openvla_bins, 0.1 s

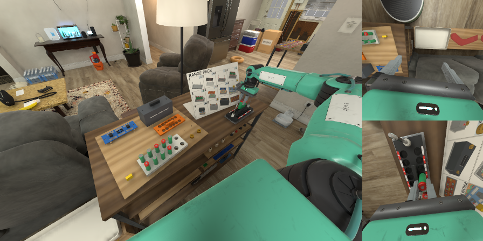R 409 -125 836, 0 71 71, -59 -57 57, 20. L -472 114 211, 0 71 71, -89 33 -33, 110. Base. Head -28 45. Camera 597, 0 -71 -71

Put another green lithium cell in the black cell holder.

128 129 129 128 127 129 22 128 128 128 128 128 128 255 128 128 128 128 128
